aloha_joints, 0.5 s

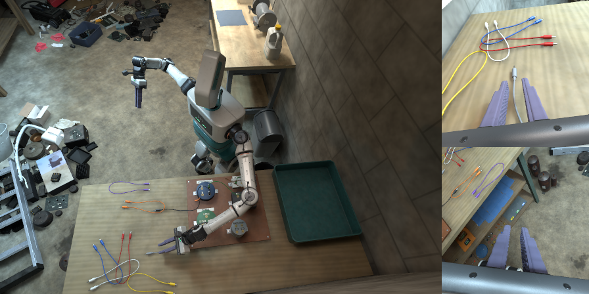R joints 147 104 -107 124 -70 94 -145, 354 -364 270, 45 36 -82, 1 -91 -40, 20. L joints 72 60 -87 70 -63 25 -38, 692 377 54, 73 -35 -59, -43 -90 0, 26. Torso joints 376. Base. Camera 625 666 1411, -37 -37 -86, -77 63 6
[1.251, 1.041, -1.522, 1.213, -1.105, 0.428, -0.661, 0.20, 2.574, 1.813, -1.876, 2.168, -1.216, 1.644, -2.527, 0.15, 0.376, 0.000, 0.000, 0.000]

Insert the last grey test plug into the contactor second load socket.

[1.211, 0.881, -1.432, 0.984, -1.024, 0.511, -0.826, 0.20, 2.574, 1.813, -1.876, 2.168, -1.216, 1.643, -2.527, 0.15, 0.376, 0.000, 0.000, 0.000]
